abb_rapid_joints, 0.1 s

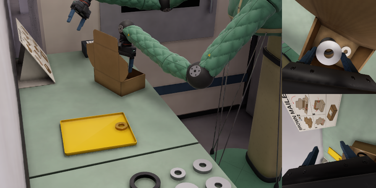R joints 41 39 -30 82 77 -65 67, 956 -336 281, 45 57 -68, -60 -37 -71, 71. L joints 40 10 -60 92 30 -105 105, 719 -96 108, 12 12 -99, 71 -70 0, 79. Torso joints 884. Base. Camera 928 1638 875, -15 -87 -47, -99 17 1
T_ROB_R: MoveAbsJ [40.9,39.5,-29.6,82.4,76.6,-65.3,67.3], vmax, fine, tool0;
T_ROB_R: g_MoveTo 71.2;
T_ROB_L: MoveAbsJ [40.0,10.2,-60.1,92.0,29.7,-105.4,104.8], vmax, fine, tool0;
T_ROB_L: g_MoveTo 78.7;
Set_torso [884.5];
Set_base [0.0,0.0,0.0];

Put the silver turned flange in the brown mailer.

T_ROB_L: MoveAbsJ [39.7,10.1,-60.3,91.6,29.4,-104.7,104.6], vmax, fine, tool0;
T_ROB_L: g_MoveTo 69.6;
Set_base [0.0,0.1,0.0];
